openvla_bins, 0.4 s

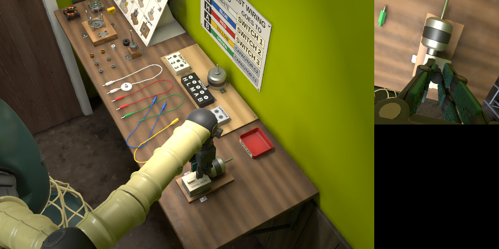R 44 138 1308, 2 60 80, 48 69 -54, 17. Camera 1246, -2 -60 -80

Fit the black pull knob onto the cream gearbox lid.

128 129 129 128 128 128 1
